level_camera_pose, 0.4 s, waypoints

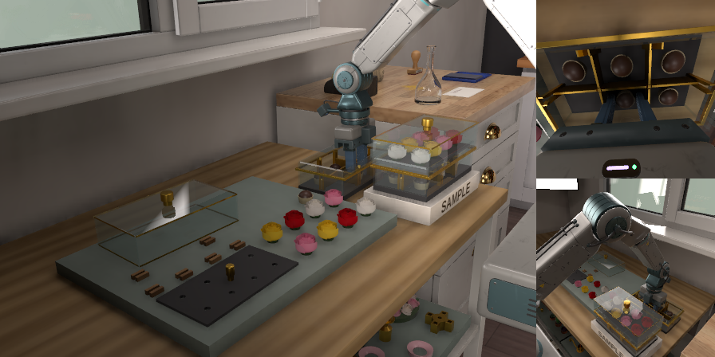R 192 452 1223, 5 100 -4, 61 0 79, 37. Base. Camera 480, -1 35 94, 100 4 0
R548613556505600496561500579037 B500500500

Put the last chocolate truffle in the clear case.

R548604556505600495561500579037
